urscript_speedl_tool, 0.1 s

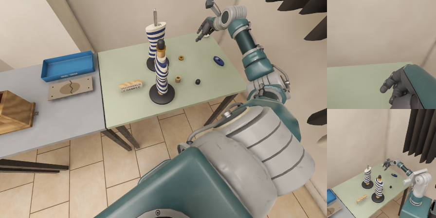R 188 466 683, -48 87 10, 21 0 98, 33, tips 15 14 124, 15 80 125, 7 44 74, -10 41 66, -22 40 59. Base. Head -34 63. Camera 653, 0 89 45, 100 0 0

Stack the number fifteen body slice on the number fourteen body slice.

speedl(in_tool([-0.221, 0.049, 0.023, -0.43, -0.03, 0.74]), a=5)
rq_move(166)
set_thumb([0.000, 0.000, 0.000])
set_index([0.000, 0.000, 0.000])
set_middle([0.000, 0.000, 0.000])
set_ring([0.000, 0.000, 0.000])
set_little([0.000, 0.000, 0.000])
set_base([0.000, 0.000, 0.00])
set_head([0.00, 0.00])
